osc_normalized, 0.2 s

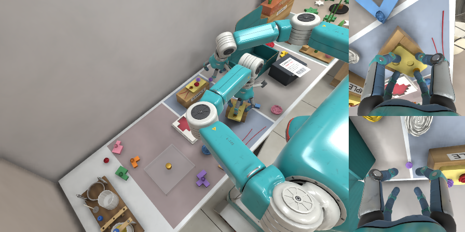R 597 -131 90, 33 -10 -94, 76 61 20, 52, tips 0 -33 123, 33 0 123, 0 33 123, -33 0 123. L 375 -41 76, -6 17 -98, -95 -32 0, 50, tips 0 32 123, 25 0 121, 0 -32 123, -32 0 123. Base. Camera 110 453 822, 48 -30 -82, -67 -74 -12

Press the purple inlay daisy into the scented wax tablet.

[0.036, -0.001, -0.045, 0.000, 0.000, 0.000, 0.38, 0.000, 0.028, -0.006, -0.046, 0.000, -0.009, 0.000, -0.046, -0.008, 0.046, 0.000, -0.008, 0.000, 0.008, 0.101, -0.098, -0.031, 0.001, 0.18, 0.000, 0.006, 0.000, 0.031, 0.000, 0.002, 0.000, 0.000, 0.000, 0.000, 0.000, 0.000, 0.000, 0.000, 0.000]
